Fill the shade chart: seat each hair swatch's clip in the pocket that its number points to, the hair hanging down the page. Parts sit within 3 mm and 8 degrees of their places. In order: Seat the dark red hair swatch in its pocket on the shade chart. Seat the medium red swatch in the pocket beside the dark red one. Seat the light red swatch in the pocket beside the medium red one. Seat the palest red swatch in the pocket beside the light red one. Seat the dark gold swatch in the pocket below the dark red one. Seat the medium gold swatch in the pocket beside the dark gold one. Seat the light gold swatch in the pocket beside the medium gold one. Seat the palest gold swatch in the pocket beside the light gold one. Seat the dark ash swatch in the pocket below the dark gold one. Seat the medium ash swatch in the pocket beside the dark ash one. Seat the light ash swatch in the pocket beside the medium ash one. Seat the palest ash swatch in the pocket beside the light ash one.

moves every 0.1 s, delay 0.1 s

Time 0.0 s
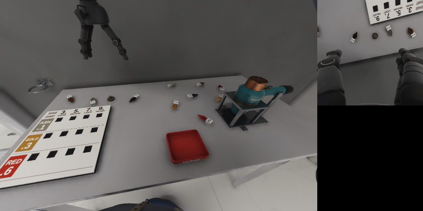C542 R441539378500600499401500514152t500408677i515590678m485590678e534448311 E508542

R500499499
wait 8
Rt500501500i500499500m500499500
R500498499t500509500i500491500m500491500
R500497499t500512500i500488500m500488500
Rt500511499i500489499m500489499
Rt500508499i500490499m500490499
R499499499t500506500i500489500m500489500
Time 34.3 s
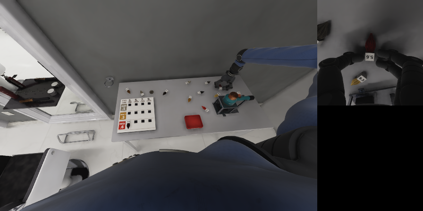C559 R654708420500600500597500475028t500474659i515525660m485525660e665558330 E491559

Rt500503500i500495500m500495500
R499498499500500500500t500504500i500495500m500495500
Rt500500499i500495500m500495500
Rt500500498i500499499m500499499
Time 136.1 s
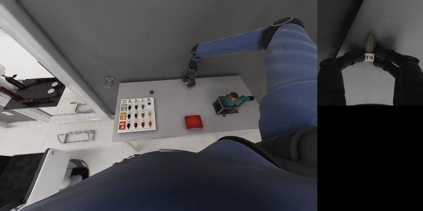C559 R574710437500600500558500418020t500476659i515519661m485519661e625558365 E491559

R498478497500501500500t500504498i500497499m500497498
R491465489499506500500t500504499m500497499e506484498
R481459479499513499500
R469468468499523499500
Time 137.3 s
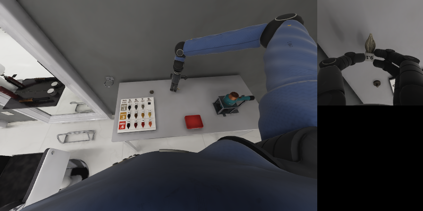C559 R534690406500600498461498408019t500477659i515519660m485519660e621556367 E491559

R445499469499536501500
R444499470499537501500e467518512
R443499470499537501500e464517512
R444500470499536501500e465520510
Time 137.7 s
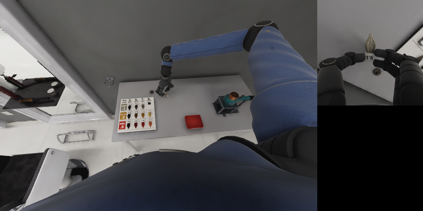C559 R510690393498600497418496443019t500477659i515519660m485519660e608564372 E491559

R445503470499533502500e464523508
R452510474499525501500e464522507
R461517479499516501500
R475520486500508501500
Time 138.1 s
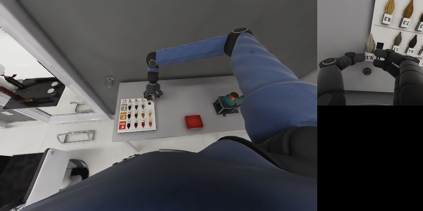C559 R488693381496600498401496486019t500477659i515519660m485519660e592573377 E491559

R489518493
R498513498
R500508499
hold
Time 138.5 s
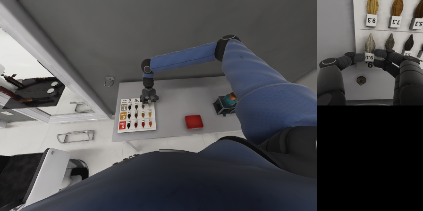C559 R481701378495600498400495493019t500477659i515519660m485519660e586579377 E491559

hold
hold
R499499499
hold
hold
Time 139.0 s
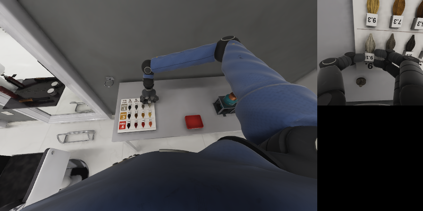C559 R481702378495600498400495493019t500477659i515519660m485519660e586580377 E491559

hold
R500499498
hold
R500499499
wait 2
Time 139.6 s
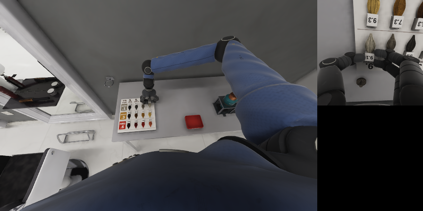C559 R481702378495600498400495493019t500477659i515519660m485519660e586580377 E491559

R498501498501500498500
R498503498502500496500
R498504498501500496500
R498503499
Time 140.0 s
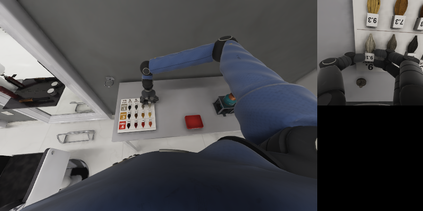C559 R481703377498600499400498493019t500477659i515519660m485519660e583580377 E491559

R499503499
R500503499
hold
hold
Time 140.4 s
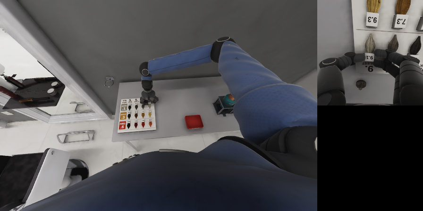C559 R481705377499600499400499493019t500477659i515519660m485519660e581581377 E491559

hold
hold
hold
Rt500502499i500498500
R499498499t500501500i500499500m500499500
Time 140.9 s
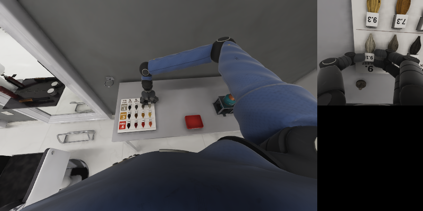C559 R481705377499600499400499493019t500477659i515519660m485519660e582581377 E491559

Rt500499500i500501500m500501500
Rt500498500i500502500m500502500
Rt500497500i500504500m500504500
R500497499t500495500i500505500m500505500
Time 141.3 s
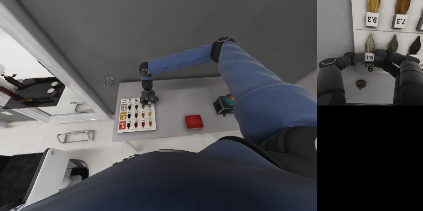C559 R481705377499600499400499493022t500475659i515520660m485520660e581581377 E491559

R500490499t500492500i500510500m500510500
R500481499t500494500e504488502
R504468502e509478503
R512458506
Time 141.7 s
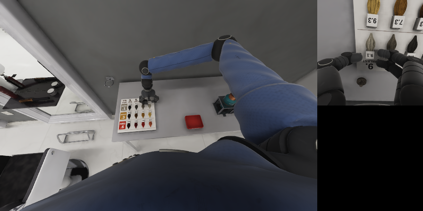C559 R481701377499600499400499493037t500468659i515528660m485528660e582579378 E491559

R524456513
R534462519
R541469523
R543476525e541476490
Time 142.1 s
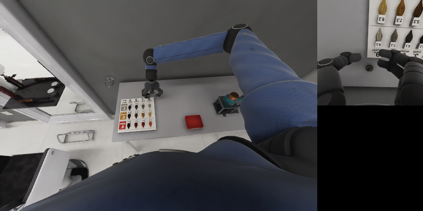C559 R491684383499600500400499493041t500467659i515531660m485531660e594567377 E491559

R540480523e532468492
R533483519e522460494
R524487514e514464496
R517490510e511480496
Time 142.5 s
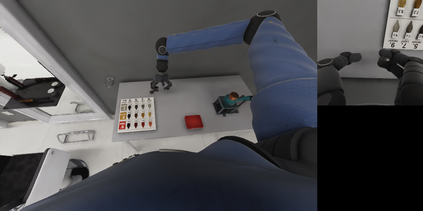C559 R508676393499600499400499493041t500467659i515531660m485531660e607554373 E491559

R509496503e507497497
Re503499499
hold
hold
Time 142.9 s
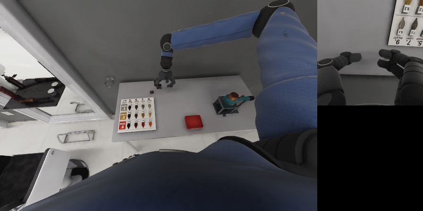C559 R513673396499600499400499493041t500467659i515531660m485531660e610547373 E491559

hold
hold
R499498498
R498498498
hold
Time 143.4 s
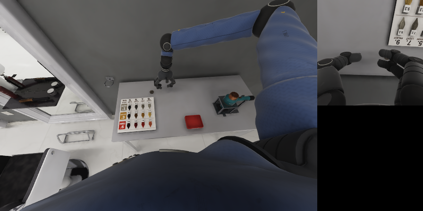C559 R513672396499600499400499493041t500467659i515531660m485531660e610547373 E491559

hold
hold
hold
hold
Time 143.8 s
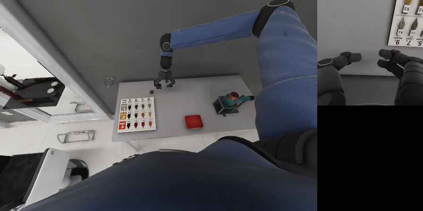C559 R513672396499600499400499493041t500467659i515531660m485531660e610547373 E491559

hold
hold
hold
hold
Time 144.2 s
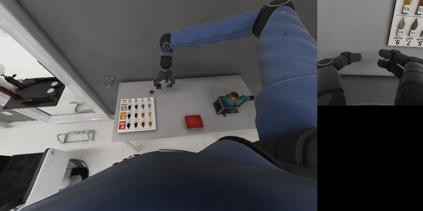C559 R513672396499600499400499493041t500467659i515531660m485531660e610547373 E491559

done
